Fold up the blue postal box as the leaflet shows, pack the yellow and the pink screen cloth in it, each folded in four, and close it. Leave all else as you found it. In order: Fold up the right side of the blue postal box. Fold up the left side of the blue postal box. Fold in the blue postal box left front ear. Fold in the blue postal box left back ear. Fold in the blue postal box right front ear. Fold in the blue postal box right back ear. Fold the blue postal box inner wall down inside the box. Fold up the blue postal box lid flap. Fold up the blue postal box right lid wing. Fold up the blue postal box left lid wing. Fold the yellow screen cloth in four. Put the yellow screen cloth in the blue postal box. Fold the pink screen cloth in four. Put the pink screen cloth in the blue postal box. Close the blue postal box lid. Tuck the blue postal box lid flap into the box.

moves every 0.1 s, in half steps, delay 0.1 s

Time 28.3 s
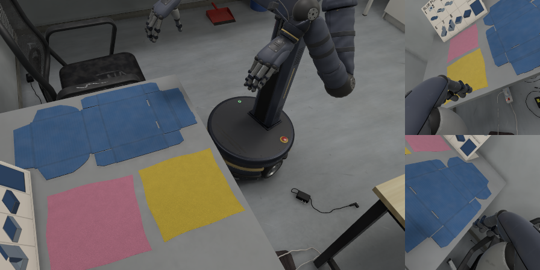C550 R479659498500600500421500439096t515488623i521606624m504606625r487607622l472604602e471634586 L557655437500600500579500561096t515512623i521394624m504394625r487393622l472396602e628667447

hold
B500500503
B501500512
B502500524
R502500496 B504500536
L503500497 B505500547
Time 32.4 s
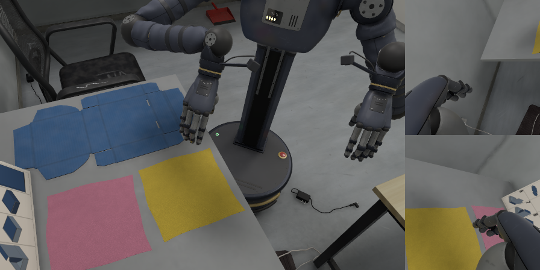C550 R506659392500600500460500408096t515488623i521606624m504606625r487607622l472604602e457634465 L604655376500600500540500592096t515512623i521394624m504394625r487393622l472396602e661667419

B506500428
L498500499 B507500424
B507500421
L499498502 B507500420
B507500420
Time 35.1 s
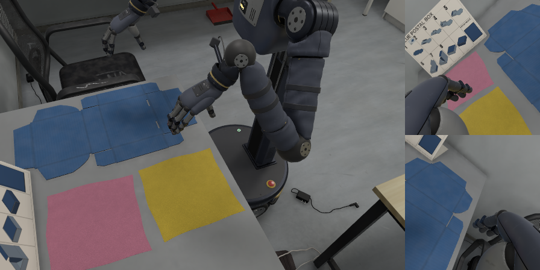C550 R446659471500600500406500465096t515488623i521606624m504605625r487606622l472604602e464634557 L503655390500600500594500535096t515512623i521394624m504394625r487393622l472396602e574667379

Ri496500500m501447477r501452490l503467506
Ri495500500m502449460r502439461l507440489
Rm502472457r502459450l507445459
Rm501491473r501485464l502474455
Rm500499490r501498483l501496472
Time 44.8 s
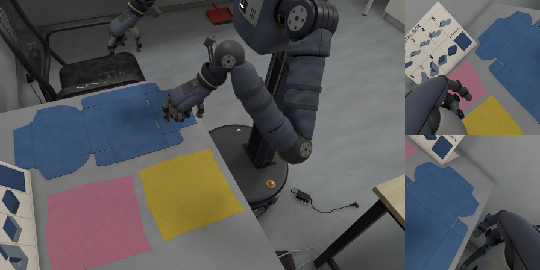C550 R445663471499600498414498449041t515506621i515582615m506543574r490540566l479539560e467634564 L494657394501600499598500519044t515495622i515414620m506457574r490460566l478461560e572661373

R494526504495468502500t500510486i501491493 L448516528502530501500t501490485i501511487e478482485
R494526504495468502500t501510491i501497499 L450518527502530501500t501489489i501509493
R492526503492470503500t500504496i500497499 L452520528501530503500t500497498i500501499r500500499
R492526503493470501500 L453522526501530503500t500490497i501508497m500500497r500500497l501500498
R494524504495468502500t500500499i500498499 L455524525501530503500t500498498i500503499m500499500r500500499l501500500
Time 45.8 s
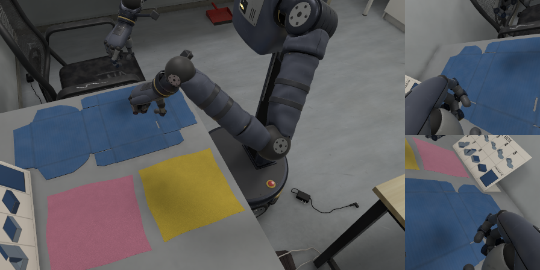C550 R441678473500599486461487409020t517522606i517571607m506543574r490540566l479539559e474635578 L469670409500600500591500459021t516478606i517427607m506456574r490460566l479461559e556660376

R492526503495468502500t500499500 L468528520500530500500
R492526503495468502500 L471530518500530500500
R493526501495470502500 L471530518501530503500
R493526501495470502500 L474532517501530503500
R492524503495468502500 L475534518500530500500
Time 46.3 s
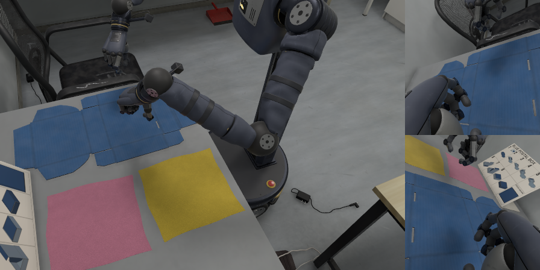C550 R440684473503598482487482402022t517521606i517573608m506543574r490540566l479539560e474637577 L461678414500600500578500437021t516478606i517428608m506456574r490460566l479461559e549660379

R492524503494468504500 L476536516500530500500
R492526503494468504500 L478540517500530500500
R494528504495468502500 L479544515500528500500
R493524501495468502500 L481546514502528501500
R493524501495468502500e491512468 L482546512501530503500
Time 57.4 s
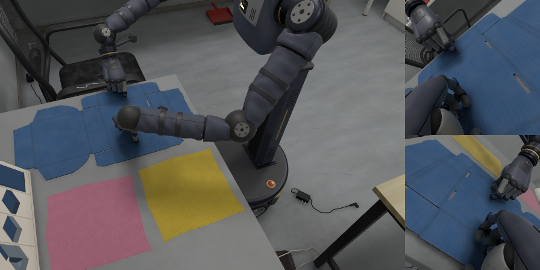C550 R436709472504600491538490408023t517520607i517573608m506543574r490540566l479539560e470646556 L453710421500600501538501408021t516478607i517428608m506456574r490460566l479461559e537662391

R501490492t500507497
R503490493
R503490493t500508497
R501492492 Lt500500501
R501494492t500506498 Li498493503
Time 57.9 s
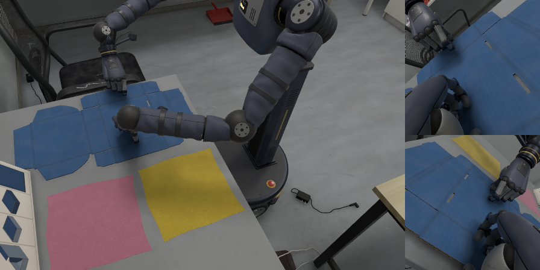C550 R437707471504599491538490408018t517525605i517573608m506543574r490540566l479539560e470646556 L453710421499600501538501408022t517479606i517428608m506456574r490460566l479461559e537662391

Rt500496502
Rt500494502
hold
hold
Lt500499500
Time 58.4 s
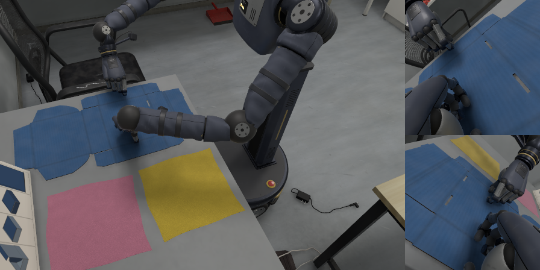C550 R437706470504600491538490408021t517522606i517573608m506543574r490540566l479539560e470645556 L453710421499600501538501408022t516479606i516427608m506456574r490460566l479461559e537662391

R497502501
hold
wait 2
L504510502i498495503
L507510505
L513510510i499495503
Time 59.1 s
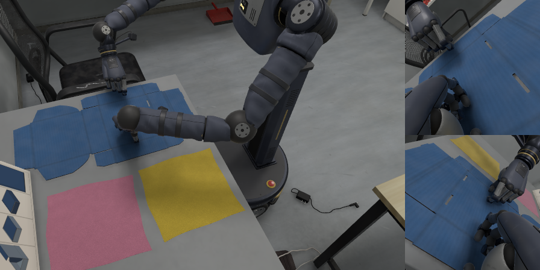C550 R436706471504600491538490408021t517522606i517573608m506543574r490540566l479539560e470646556 L453710422499600501539501408022t517478606i516426608m506456574r490460566l479461559e538663391

L522510515t500501500
L527510519
L530510521i499498502
L532510522
L534510522i499499501
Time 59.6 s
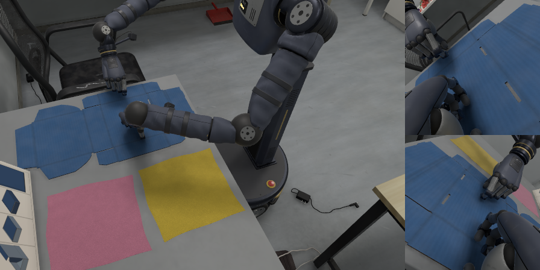C550 R436706471504600491538490408021t517522606i517573608m506543574r490540566l479539560e470646556 L459710426499600501539501408024t517479607i516425609m506456574r490460566l479461559e543666390

L533510524497502497500i499500501
L533510524i500500501
L532508522
L532508522
L531508524i499499501
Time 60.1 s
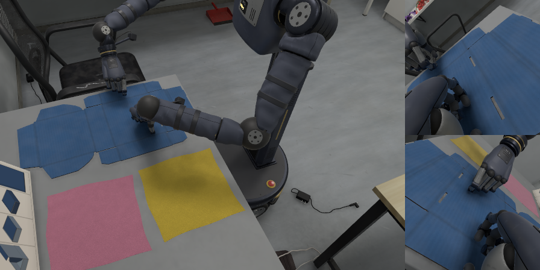C550 R436706471504600491538490408021t517522606i517573608m506543574r490540566l479539560e470646556 L467710432500600500538500408023t517479607i516427608m506456574r490460566l479461559e549668389

L533508524
L533508524
L531508524i499499501
L532508522
L532508522
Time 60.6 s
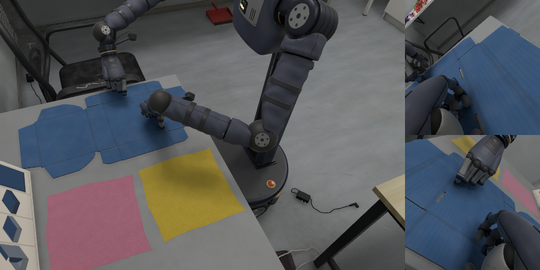C550 R436706471504600491538490408021t517522606i517573608m506543574r490540566l479539560e470646556 L476710439500600500538500408022t516479606i517428607m506456574r490460566l479461559e555671389

L532508522
L533508524
L533508524
L533508524
L532508522i499498502
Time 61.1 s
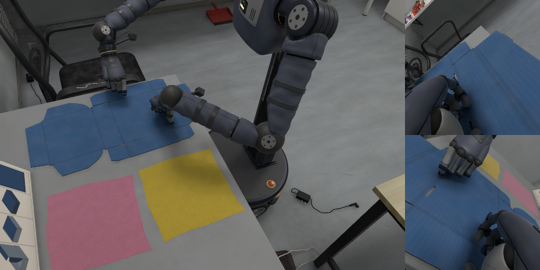C550 R436706471504600491538490408021t517522606i517573608m506543574r490540566l479539560e470646556 L483710444500600500538500408022t516479606i517428607m506456574r490460566l479461559e561673390

L532508522t500499500
L532508522
L529508520496500498500
L524508516i499498503
L519508512
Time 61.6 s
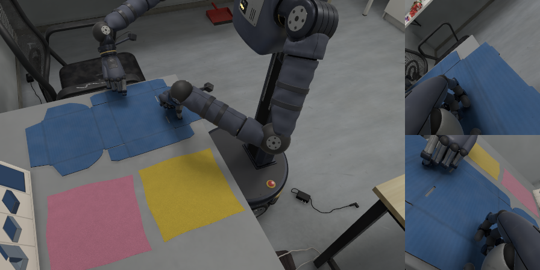C550 R436706471504600491538490408021t517522606i517573608m506543574r490540566l479539560e470646556 L490710449500600499539499408021t516478606i517428607m506456574r490460566l479461559e565674390

L512508507i499497503
Lt500501500
L506508502
Li499496502
hold
Rt499496501i499504500
R502496496t498489508i498509507 L507500499i499496502
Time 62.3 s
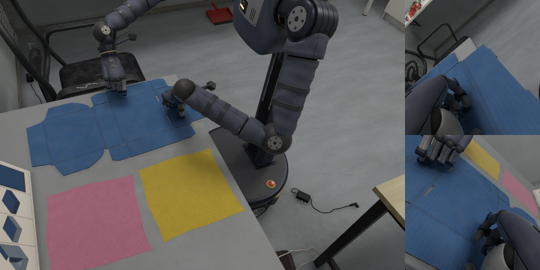C550 R437706471504600491538490408023t517521606i517574608m506543574r490540566l479539560e470646556 L491710450500600499539499408022t516479606i517428607m506456574r490460566l479461559e566674390

R505492493t498489509 L510488496
R508488490502500501500i499507506 L513476490i499497502
R510484487504500502500t499497502 L515470484502500501500i500501499
R512484481504500502500 L521478480507494505500i500503498
R515486478504500502500t500499500 L526490478512488507500
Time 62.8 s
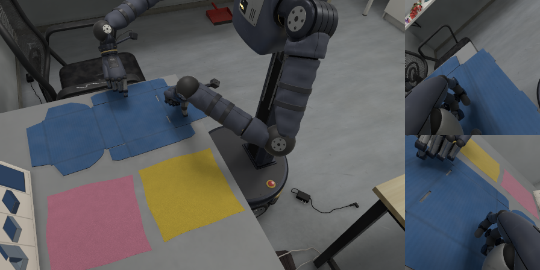C550 R439703467503600493538492408039t514510615i515584616m506543574r490540566l479539560e469644555 L495705447499600501540501408023t516479606i516426608m506456574r490460566l479461559e570672387

R515490478504498502500t501500500 L529496475516486509500i500502499
R515494478504498502500 L531498476517486511500
R515498478504498502500 L534500475517486511500
R516500476 L536500476515486510500
R516502476502498501500 L538500476516486509500
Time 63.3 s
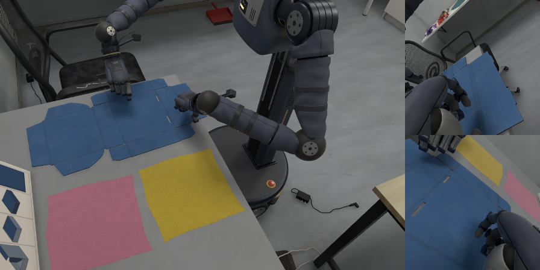C550 R443702461502600496540496408039t515510615i515585616m506543574r490540566l479539560e468644552 L503704441488598516551520416022t516479606i517428608m506456574r490460566l479461559e591668381

R516502476504498502500 L540500475516486509500
R517504474504498502500 L543500474515486510500e581464492
R517506474502498501500 L543500474515486510500
R516506476502498501500 L542500476514486508500
R512508481e496496483 L539502479512488507500
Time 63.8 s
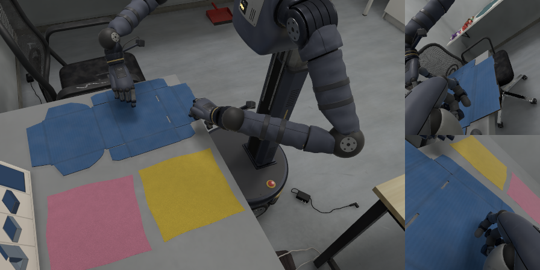C550 R447703455501600499541499409039t515510615i515585616m506543574r490540566l479539560e467645546 L514703434477593528559536428022t516479606i517428608m506456574r490460566l479461559e612657378

R509506484502498501500 L528502485509492506500
R506504490 L517502490505494504500
L509502495
R500502500
hold
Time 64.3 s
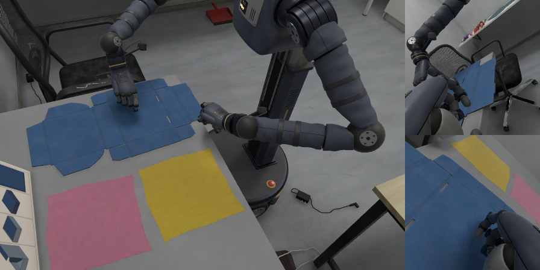C550 R449704452501600500542500409039t515510615i515585616m506543574r490540566l479539560e467644544 L518703432472591530561541432022t516479606i517428608m506456574r490460566l479461559e619652378

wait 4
R502498501
hold
hold
R500500500
hold
R500502500
R500506500
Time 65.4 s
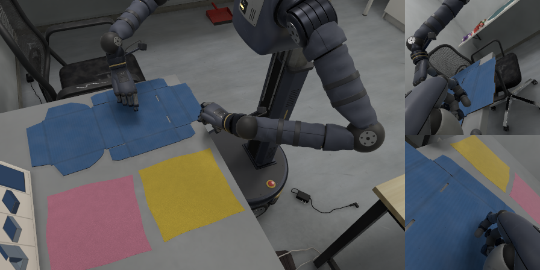C550 R449704452501600500542500409039t515510615i515585616m506543574r490540566l479539560e467644544 L518703432472591531561541432022t516479606i517428608m506456574r490460566l479461559e618652378

R500508500
R500508500
R500506500
R500506500
R501508498
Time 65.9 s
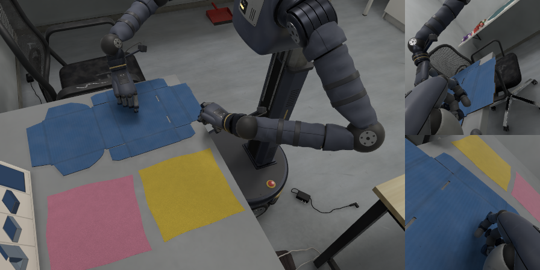C550 R449706452501600500542500409039t515510615i515585616m506543574r490540566l479539560e468645543 L518703432472591531561541432022t516479606i517428608m506456574r490460566l479461559e618652378

R503508499
R502508501
R499508502
R500508500
R500508500
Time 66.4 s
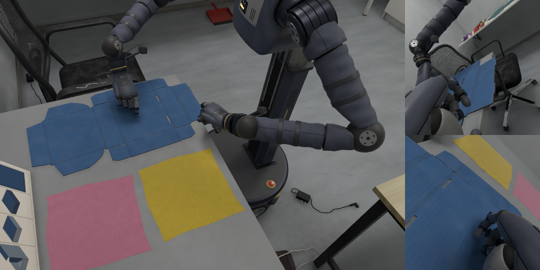C550 R449708452500600500542500409039t515510615i515585616m506543574r490540566l479539560e468646543 L519703432472591530561541432022t516479606i517428608m506456574r490460566l479461559e618652378

hold
Rt499499501
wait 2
R499504502t499495507i500508509
Rt496485509i500516509
R498506504500500500500t498480505i501523504
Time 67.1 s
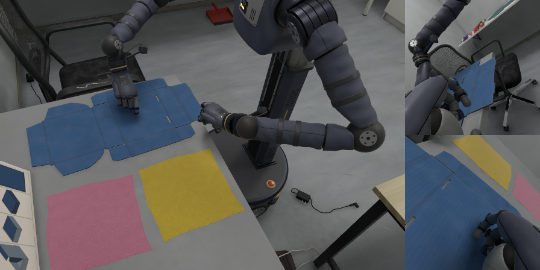C550 R449706452500600499542499409048t514502622i515587625m506543574r490540566l479539560e468645543 L519703432472591530561541432022t516479606i517428608m506456574r490460566l479461559e618652378

R502512501t501487501i501523497
R501508498t504492499i501508497
R499500502t504494499i499500500
R500496504t502495498i499498501
R502494501500500500500t501496498
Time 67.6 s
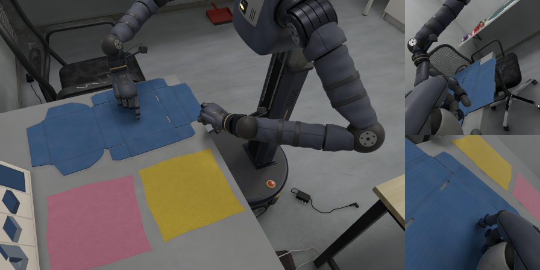C550 R449706452500600500542500409075t516485622i515606623m506543574r490540566l479539560e467645543 L518703432472591530561541432022t516479606i517428608m506456574r490460566l479461559e618652378

R502494496t499500500
R502494494t499502501
R502496494t499502501
R502498494
R502498496t500501500
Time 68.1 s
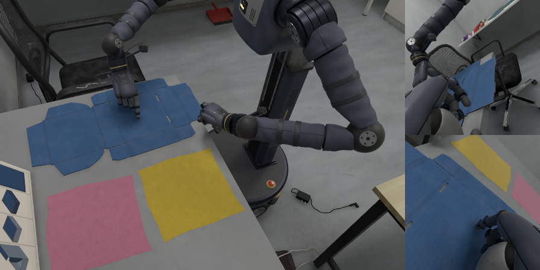C550 R450705450500600500542500409072t515487623i515606624m506543574r490540566l479539560e467645542 L518703432472591530561541432022t516479606i517428608m506456574r490460566l479461559e618652378

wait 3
R500500500
hold
hold
R500502500
R500504500
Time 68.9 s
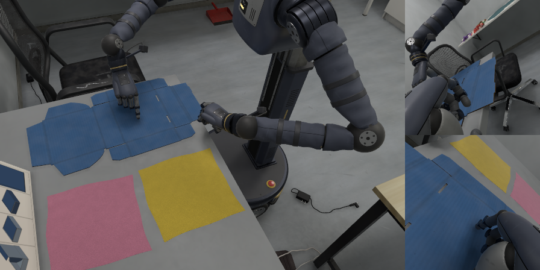C550 R450705450500600500542500409072t515488623i515606624m506543574r490540566l479539560e467645542 L518703432472591531561541432022t516479606i517428608m506456574r490460566l479461559e618652378

R500506500
R500508500
R500508500
R500508500
R500508500
